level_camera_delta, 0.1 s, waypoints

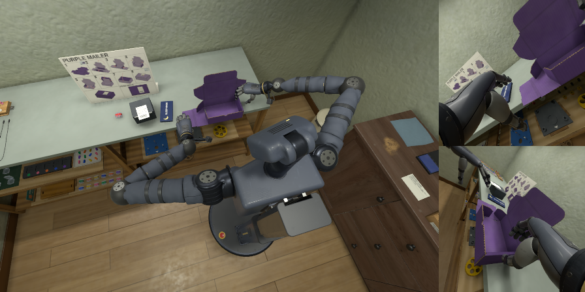R 146 894 734, -34 94 7, -91 -34 22, 47, tips 15 16 124, 21 78 125, 4 78 126, -13 78 121, -28 80 109. L -151 922 567, -11 88 46, 19 47 -86, 96, tips 15 12 123, 21 -106 124, 4 -107 125, -12 -106 122, -28 -104 102. Base. Camera 1810, 2 90 44, 100 -2 0

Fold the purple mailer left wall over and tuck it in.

R492499496501526500501t500500500i500500500m500500500l500500500 L499500501500500499500t500499500i500500500m500500500r500500500l500500500 B500500500
